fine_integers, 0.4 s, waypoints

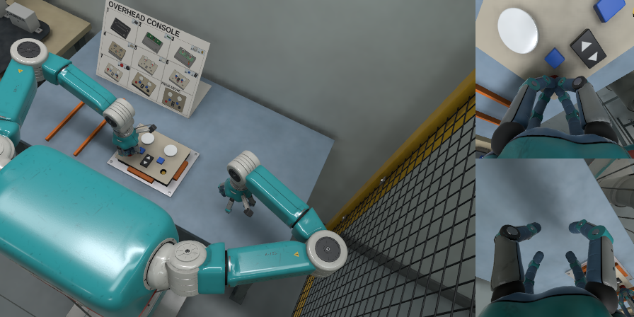R 334 -275 110, 1 0 -100, 1 100 0, 59, tips 0 -36 123, 37 0 123, 0 36 123, -36 0 123. L 336 126 55, 1 1 -100, 0 -100 -1, 2, tips 0 8 121, 6 0 121, 0 -8 121, -6 0 121. Base. Camera -126 -381 1166, 49 14 -86, 45 -88 12
33353,-27486,11009,105,31362,-10,5944,0,-3641,12312,3681,0,12306,0,3643,12343,-3633,0,12315,33603,12644,5450,-31338,76,-115,221,0,791,12148,590,0,12129,0,-770,12141,-577,0,12126,0,0,0

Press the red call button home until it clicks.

33442,-27462,10992,103,31373,-13,5983,0,-3649,12309,3692,0,12299,0,3678,12349,-3612,0,12286,33628,12814,6281,-31308,73,-51,1400,0,1946,12211,1751,0,12186,0,-1826,12206,-1739,0,12184,-1,-1,-3
